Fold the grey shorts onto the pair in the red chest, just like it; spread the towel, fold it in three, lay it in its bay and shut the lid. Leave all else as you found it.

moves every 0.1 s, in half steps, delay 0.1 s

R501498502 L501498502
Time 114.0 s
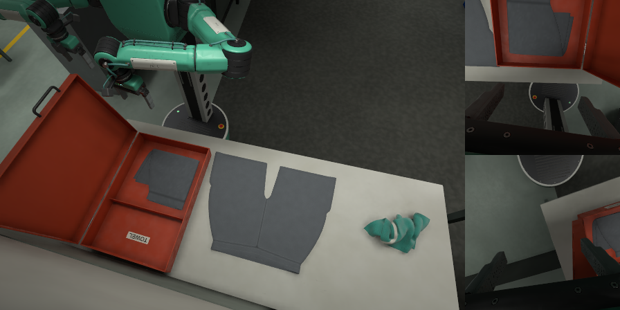C563 R335674450500600500592500461110e254633492 L410670393499600500408499539110e502628401

B500502500
B499507501
B498513502
B498519503
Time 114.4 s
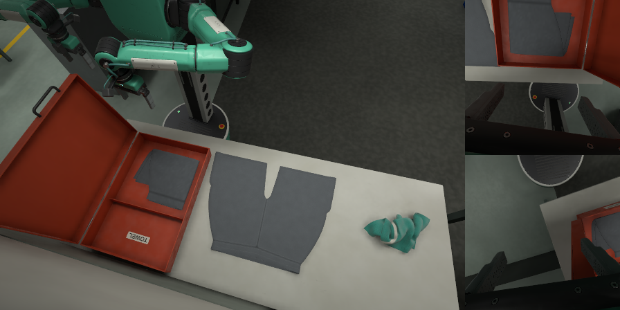C563 R336674449501600500592499461110e255633492 L411670392500600500408499539110e503628400

B497526503
B496533504
B495539505
R505498502 B494544506
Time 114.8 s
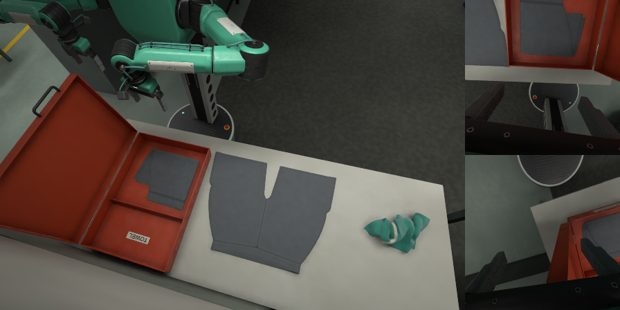C563 R352674444501600500593499462110e271633485 L428670388500600500407499537110e520628397

B494548507
B494553507
B493558508
B492562508
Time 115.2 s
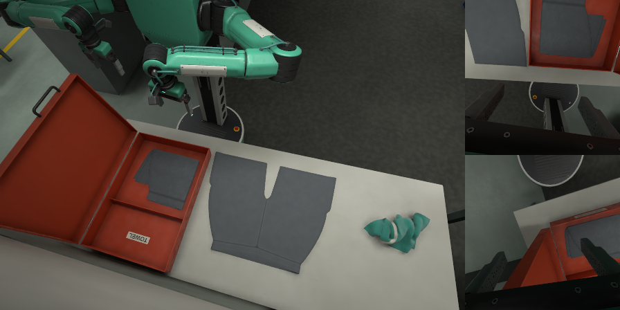C563 R376674437501600500593499464110e294633476 L453670382500600500406499535110e546628394

B492564509
B491567509
L501498504 B491569509
B491570509
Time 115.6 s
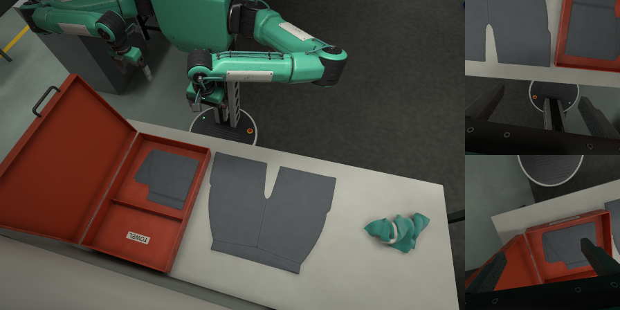C563 R404674429500600500594500466110e316633468 L482670377499600500406499533110e569628391

B491571510
B491572510
B491571510
B491569510
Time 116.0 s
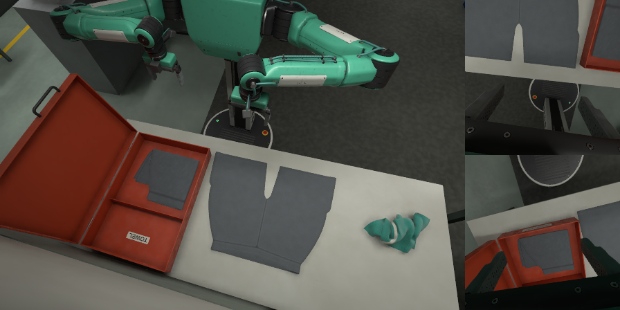C563 R438674420500600500595500469110e349633457 L517670371499600500405499530110e604628387

B491568509
B492566509
B492563508
B492559508
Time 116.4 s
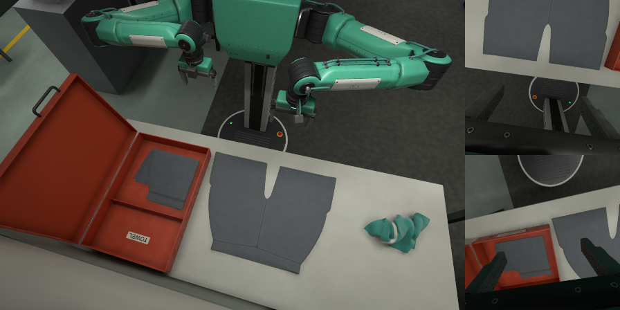C563 R470674413500600500596500472110e380633447 L551670366499600500404499527110e637628385

B493555507
B494550507
B494546506
B495540506
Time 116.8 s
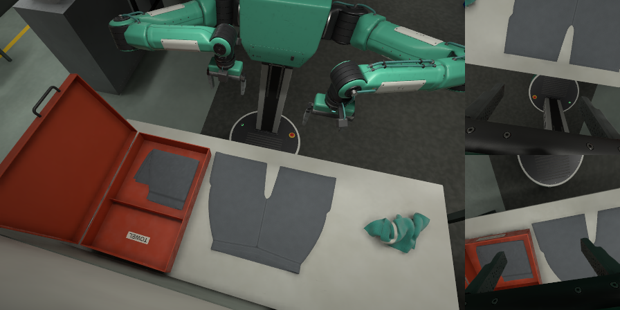C563 R498674408500600500597500474110e411633439 L580670362499600500403499525110e670628383

B496535505
B497529504
B497522503
B498515502
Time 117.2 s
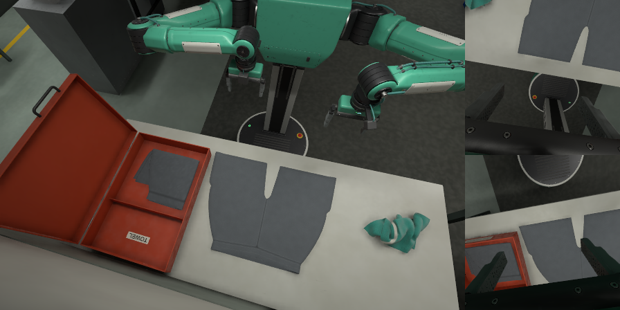C563 R512674405500600500597500475110e424633435 L595670361499600500403499524110e684628383

B499509501
hold
hold
hold
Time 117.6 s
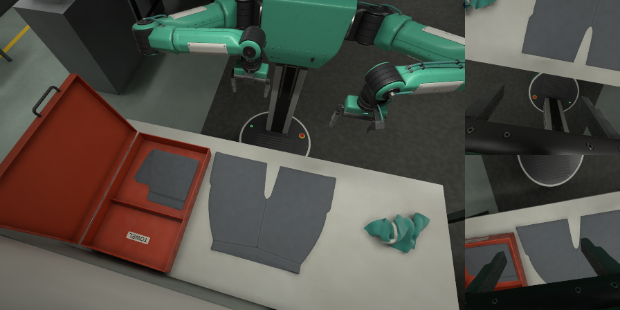C563 R514674405500600500597500476110e427633435 L597670361499600500403499524110e686628383

hold
hold
hold
B503503500
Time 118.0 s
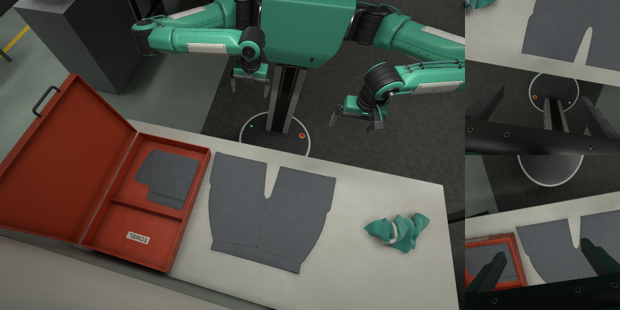C563 R514674405500600500597500476110e427633434 L597670361499600500403499524110e687628383

B510510500
B519519500
B527528499
B534535499
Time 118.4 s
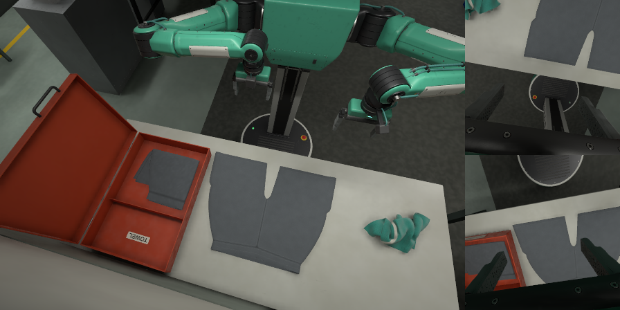C563 R517674399501600500597499476110e430633429 L600669355500600500403500524110e690628378

B539540500
B542544500
B543545499
B542543499
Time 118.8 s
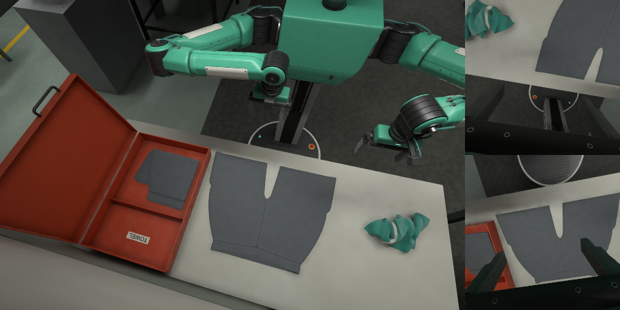C563 R532674377500600500597500475110e443633409 L614670332499600500403499524110e702628357

B539540500
B535536500
B529530500
B521522500
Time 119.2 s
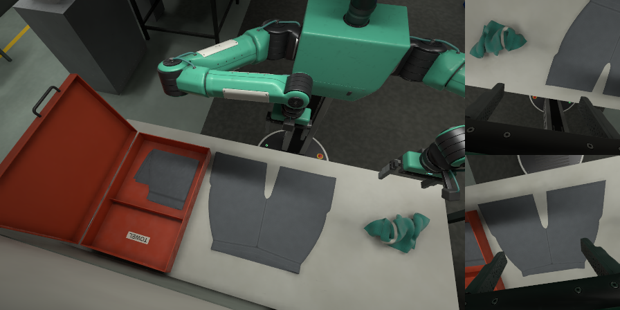C563 R544674356500600500597500475110e456633389 L627670312499600501403499524110e715628336

B512513500
hold
hold
hold
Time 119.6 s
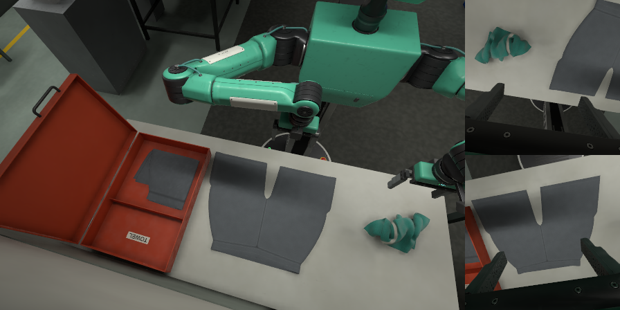C563 R548674351500600500597500475110e460633381 L630670307499600500403499524110e720628329

hold
hold
hold
hold
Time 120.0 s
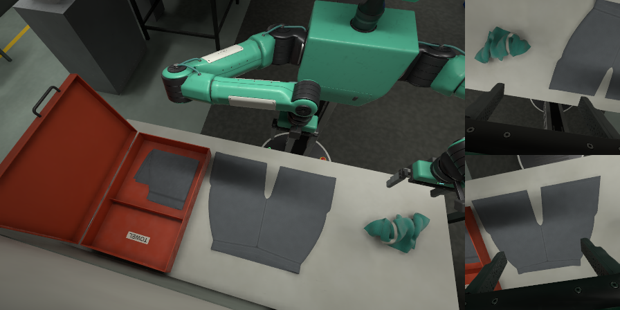C563 R548674351500600500597500475110e460633381 L630670306499600501403499524110e720628329

hold
hold
hold
R501502502 L501502502
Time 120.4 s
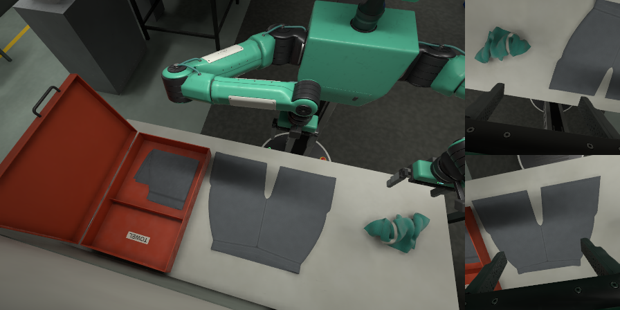C563 R547674352500600500597500475110e460633381 L630670307499600500403499524110e720628329

R501510502e500512500 L501510502e497512497
R501522502e500526500 L501522502e497524497
R499534503e500538500 L499534503e497536497
R499544503e499544498 L499542503e497544497
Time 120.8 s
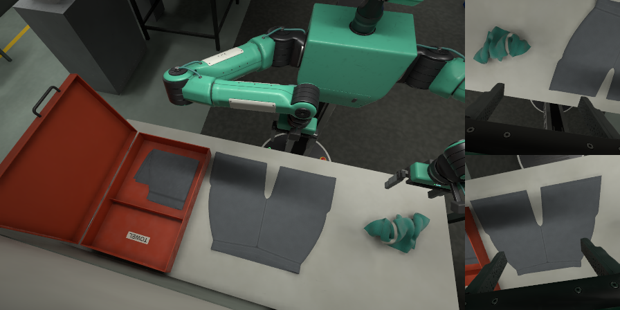C563 R548678352500600500597500475110e460635381 L630674307499600500403499524110e720630329

R501544502e499544498 L501544502e499542498
R501538502e501542497 L501540502e499538498
R501534504e500538500 L500534504e497536499
R500538504e500540500 L500536504e497540499
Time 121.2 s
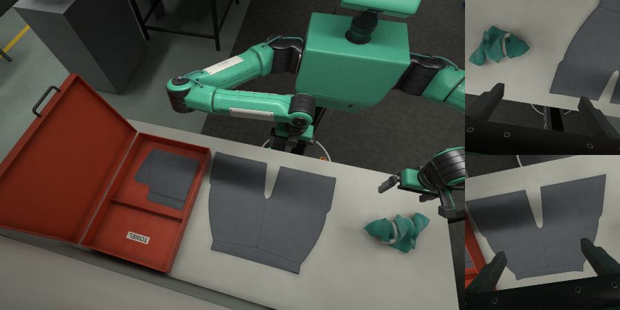C563 R548688352500600500597500475110e460647381 L630684307499600500403499524110e720641329

R499540503e500544500 L501538504e497544499
R498542501e500546500 L501542502e497546497
R501540502e501544497 L499540503e497542497
R501536502e501540497 L499536503e497538497
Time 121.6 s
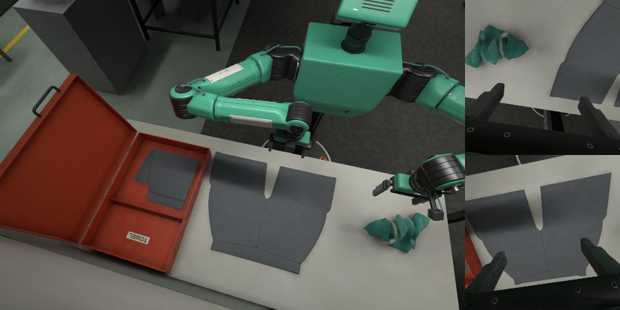C563 R547698352500600500597500475110e460656381 L630694307499600500403499524110e720651329

R501532502e500536500 L501532502e497536499
R500536504e500540500 L501536502e497540499
R500538504e500542500 L501536502e497542499
R501532502e502538499 L499532503e497540499
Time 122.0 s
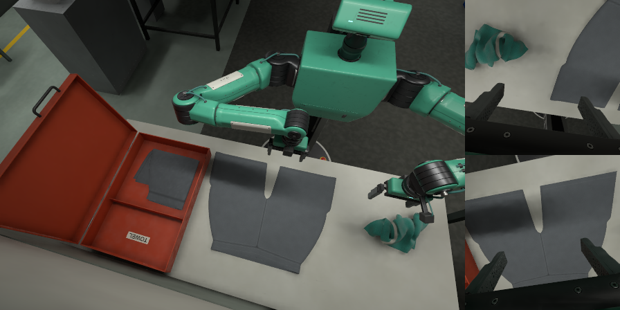C563 R547705352500600500597500475110e460662381 L630701307499600500403499524110e720657329

R500520500e502530499 L499520503e497530499
R501508502 L501508502
hold
hold
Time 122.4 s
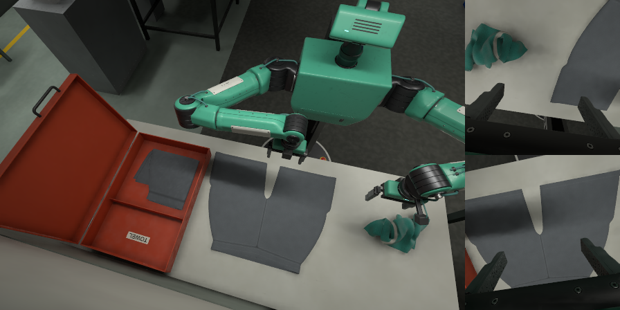C563 R547709351500600500597500475110e460668381 L630705307499600500403499524110e720663329

hold
hold
R507506502500504500496 L493506498500504500496
R516512502500510500492 L484514493500510500492
R525520503500516500500 L477522485500518500500
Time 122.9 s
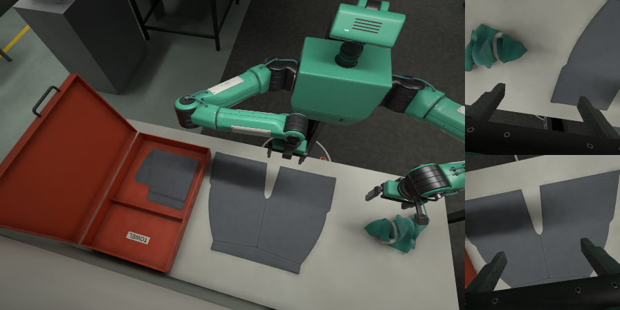C563 R548709352500600500597500474106e461668381 L629705307499600500403499525106e719663328

R533526502500522500496 L470528479500522500496
R543534500500528500500 L461536472500528500500
R552540501500532500495 L453542469500532500495
R554544500500534500500 L451544468498534501500
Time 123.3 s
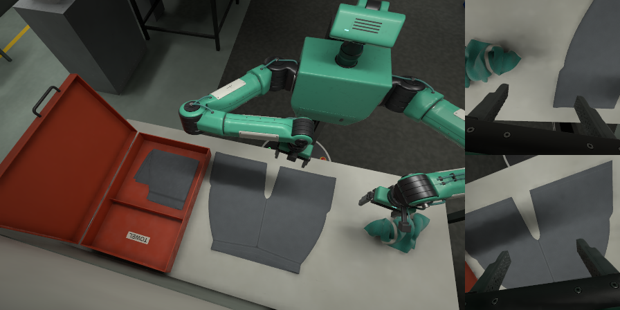C563 R555715352500600500591500459098e466669374 L623712301500600501409499541098e713666324

R554542500497534499496 L453544467498534501496
R553542503497534499500e544508459 L453544467498534501500
R555542502500534500496e546512458 L451544468498534501496e447518474
R554540500500532500500e548520458 L451546468500534500500e446518476
